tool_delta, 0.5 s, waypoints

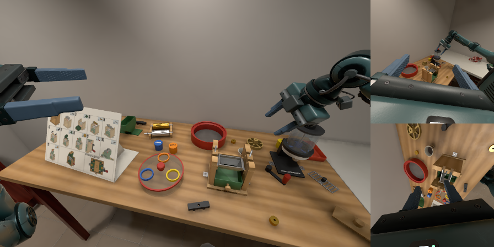R 285 248 375, -23 88 42, 13 45 -88, 58. L -190 83 239, 90 7 44, 43 12 -90, 110. Base. Camera 1436, 0 56 83, 100 0 0

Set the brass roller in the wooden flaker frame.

R500500500 L500500500 B544577543
